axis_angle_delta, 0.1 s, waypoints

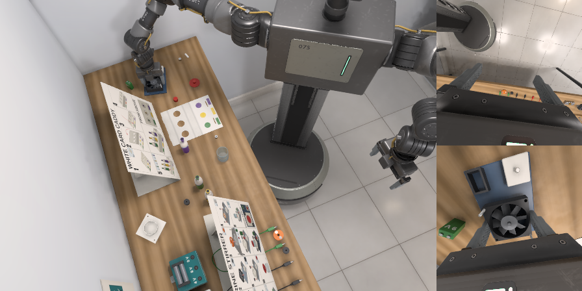R 53 -713 30, 0 0 -100, -36 93 0, 79. L 399 260 327, 0 0 -100, 83 55 0, 110. Base. Camera 872 -99 1338, -39 -16 -91, -25 97 -6

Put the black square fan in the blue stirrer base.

right position: 0.0 0.0 -0.1; rotation: -0.25 -0.15 0.96 0.5; gripper: 9.5
left position: 0.0 0.0 0.0; rotation: -0.03 -0.10 0.99 0.6
base: 0.0 0.0 0.0
